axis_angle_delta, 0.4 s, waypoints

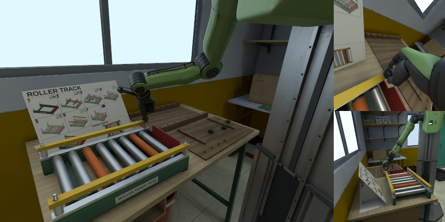R 278 -482 125, -2 -4 -100, -42 -91 5, 9, tips 5 29 123, 19 62 124, 6 45 63, -10 43 56. Base. Camera 336 304 445, -19 -92 -34, -98 19 4

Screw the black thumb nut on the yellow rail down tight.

position: 0.1 -0.1 0.1; rotation: 0.13 -0.01 -0.99 0.4; gripper: 0.0; thumb: 0.0 -0.1 0.0; index: 0.0 0.0 0.0; middle: 0.0 0.0 0.0; ring: 0.0 0.0 0.0
base: 0.0 0.0 0.0
